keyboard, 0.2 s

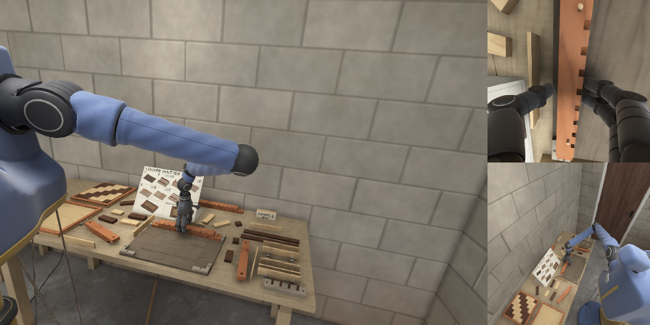R -258 741 1099, 2 100 9, -20 9 -98, 48, tips 0 -36 176, 15 34 178, -15 34 178. Base. Camera 790, 3 29 96, 100 -9 0

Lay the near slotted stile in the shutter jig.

> a3 r21 z27 thumb 0 -15 0 index 0 15 0 middle 0 14 0
